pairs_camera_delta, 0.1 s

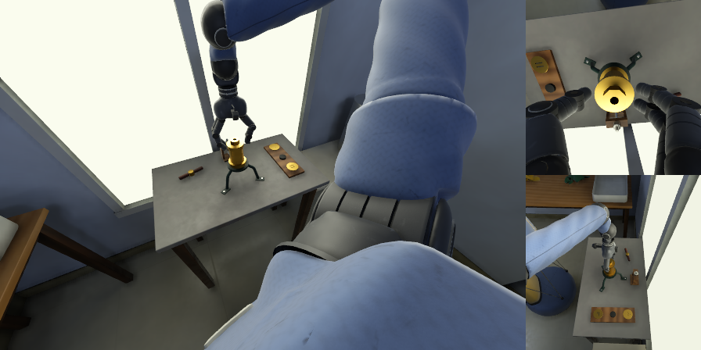R -109 -133 690, 1 71 71, -96 20 -19, 74, tips 0 -49 176, 15 47 178, -15 48 178. Base. Camera 607, 0 -70 -71

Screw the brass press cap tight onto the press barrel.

position x=-1 y=+0 z=+0 rotation rx=-0.1 ry=-17.4 rz=-16.9 grip=+1 thumb thumb_x=+0 thumb_y=+0 thumb_z=+0 index index_x=+0 index_y=+1 index_z=+0 middle middle_x=+0 middle_y=+1 middle_z=+0 | base forward=+0 left=+0 turn_left=+0.0
